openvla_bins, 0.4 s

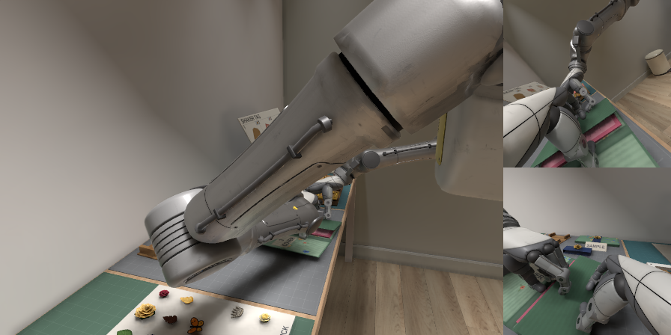R 185 152 974, -23 94 -25, -91 -12 39, 13, tips 16 30 122, 18 71 124, 7 47 80, -11 44 71. L 168 167 909, 21 80 56, -42 59 -69, 28, tips 15 -20 122, 16 -81 123, 7 -47 81, -11 -43 71. Camera 426, -4 -96 -27

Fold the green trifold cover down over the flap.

128 127 128 128 128 128 44 128 128 128 128 128 128 128 128 128 128 128 128 127 127 132 128 128 128 67 128 128 128 128 128 128 128 128 128 128 128 128
